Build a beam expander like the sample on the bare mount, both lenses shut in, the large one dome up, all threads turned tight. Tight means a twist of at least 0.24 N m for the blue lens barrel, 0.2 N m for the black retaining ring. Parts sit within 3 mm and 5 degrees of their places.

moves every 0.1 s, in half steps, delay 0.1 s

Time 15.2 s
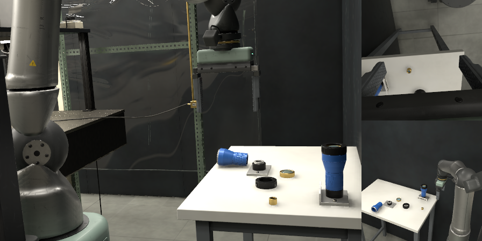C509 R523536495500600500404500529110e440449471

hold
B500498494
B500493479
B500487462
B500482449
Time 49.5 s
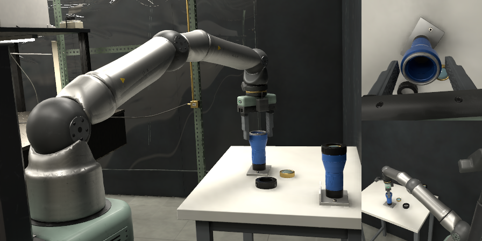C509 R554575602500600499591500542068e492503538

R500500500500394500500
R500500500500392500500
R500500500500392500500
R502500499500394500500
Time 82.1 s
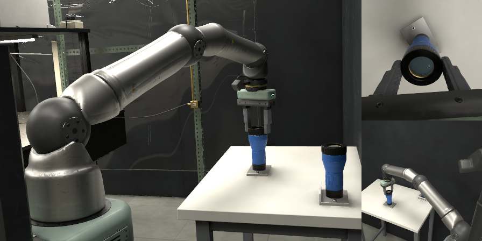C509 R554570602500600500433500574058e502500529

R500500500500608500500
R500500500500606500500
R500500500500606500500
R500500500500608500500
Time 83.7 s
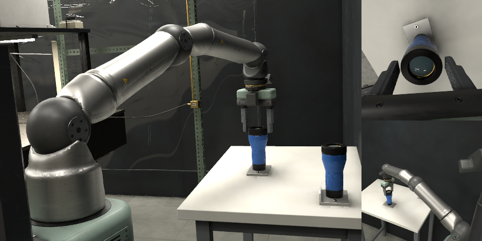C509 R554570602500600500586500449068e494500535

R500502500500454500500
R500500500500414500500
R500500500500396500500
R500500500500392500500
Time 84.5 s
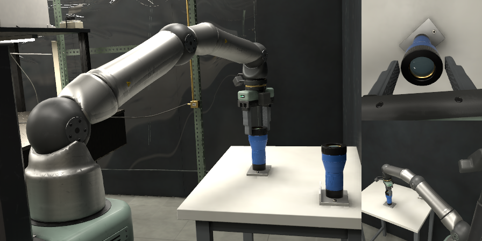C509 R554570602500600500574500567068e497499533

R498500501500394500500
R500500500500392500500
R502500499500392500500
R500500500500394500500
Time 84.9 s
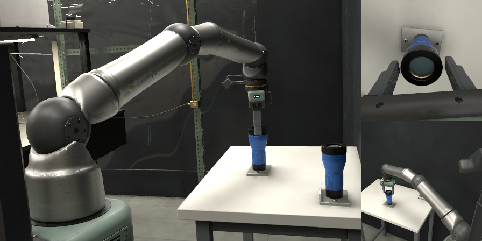C509 R554570602500600500502500600068e499499531

R499500498500392500500
R500500500500392500500
R500500500500394500500
R500500500499394498500
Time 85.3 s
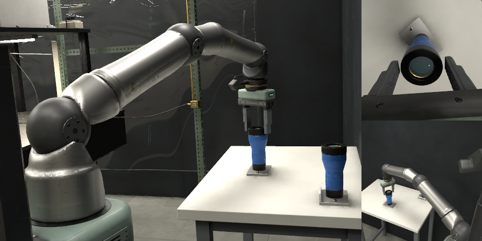C509 R554570602500600501428499570068e501500529

R500500500499392498500
R498500501500392500500
R500500500498392501500e513510490
R502500499500394500500
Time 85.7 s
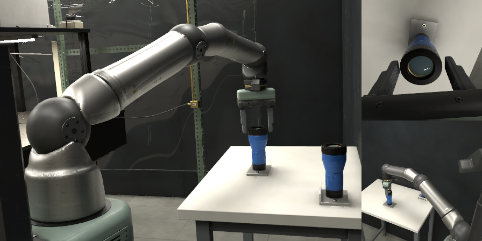C509 R554570602500600500400500505068e503500528

R500502500500394500500
R500500500500392500500
R500500500500392500500
R500500500500392500500
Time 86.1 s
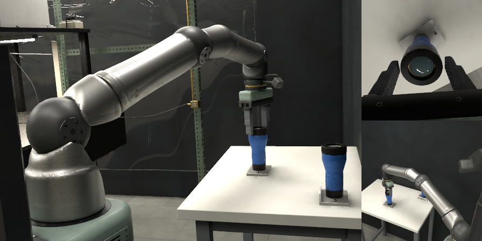C509 R554570602500600500436500423068e505502526

R500500500500392500500
R500500500500394500500
R500500500500394500500
R498500501500392500500
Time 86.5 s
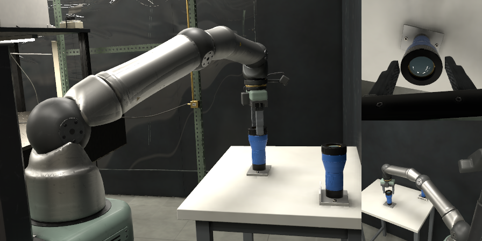C509 R554570602500600500512500401068e507503525

R500500500500392500500
R502500499500400500500
R500500500500438500500
hold
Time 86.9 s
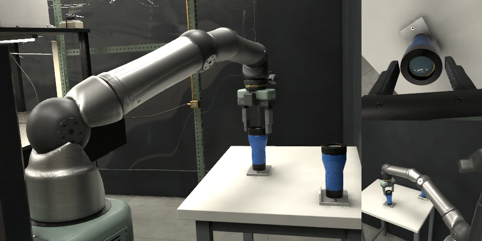C509 R554570602500600500577500436068e508504524

R500500500
R500500500500500500500
hold
R500500500500500500483
hold
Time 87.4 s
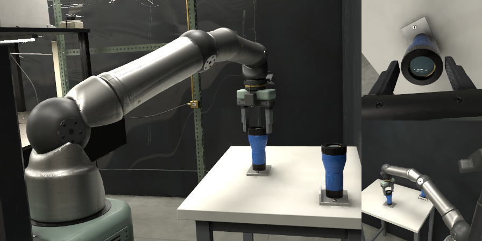C509 R554570602500600500579500439068e508504524

hold
hold
R500500500500508500500
R500500500500546500490
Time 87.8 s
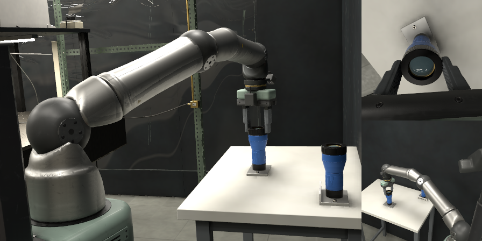C509 R554570602500600500579500439058e508504524

R500500500500586500500e500500500
R500500500500606500500
R500500500500608500500
R500500500500608500500
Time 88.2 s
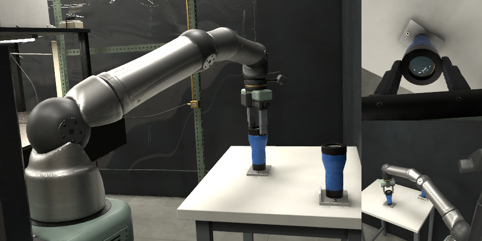C509 R554570602500600500526500403058e508504524

R500500500500610500500
R500500500500610500500
R500500500500608500500
R500500500500608500500
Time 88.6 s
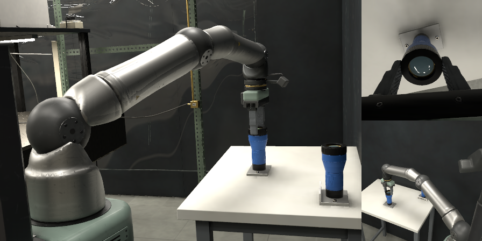C509 R554570602500600500446500416058e506502526

R500500500500608500500
R500500500500608500500
R500500500499608498500
R500500500499608498500
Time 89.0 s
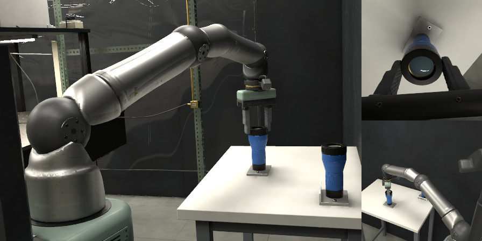C509 R554570602500600500404500472058e504501527

R500500500500608500500
R500500500500610500500
R500500500500610500500
R500500500500608500500
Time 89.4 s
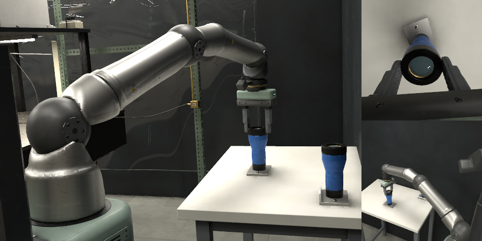C509 R554570602500600500415500552058e502500529

R500500500500608500500
R500500500500608500500e495498503
R500500500500608500500
R500500500500608500500
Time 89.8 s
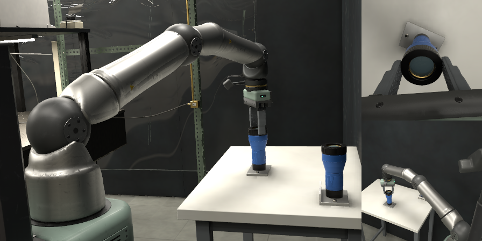C509 R554571602500600500490500600058e500500530

R500498500500608500500
R500498500500608500500
R500498500500608500500
R500498500500610500500
